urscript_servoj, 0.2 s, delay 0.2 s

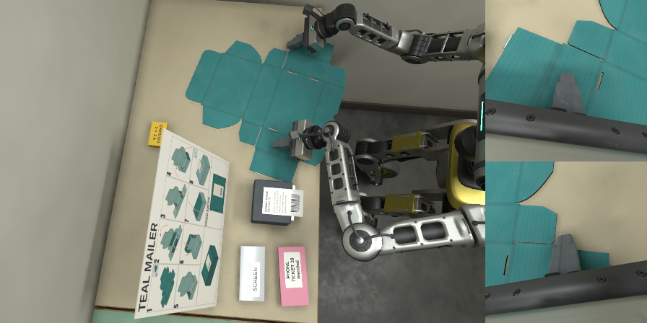R joints 21 24 -5 96 27 -73 -1, 571 -295 16, 66 10 -74, 16 -99 0, 0. L joints 66 25 -88 99 25 -79 86, 542 74 19, 67 6 -74, 10 -100 1, 0. Torso joints 362. Base. Camera 581 426 1011, 5 -27 -96, -97 -23 1
servoj([0.3642, 0.4196, -0.0826, 1.6785, 0.4795, -1.2659, -0.0259]) # right
rq_move(255) # right
servoj([1.1522, 0.4403, -1.5317, 1.7195, 0.4330, -1.3814, 1.4952]) # left
rq_move(255) # left
set_torso([0.362])
set_base([0.000, 0.000, 0.0000])

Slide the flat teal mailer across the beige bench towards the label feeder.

servoj([0.3653, 0.4197, -0.0817, 1.6740, 0.4803, -1.2630, -0.0276]) # right
rq_move(253) # right
servoj([1.1363, 0.5170, -1.5565, 1.8572, 0.4166, -1.4691, 1.5789]) # left
rq_move(253) # left
set_torso([0.363])
set_base([0.000, 0.000, -0.0001])
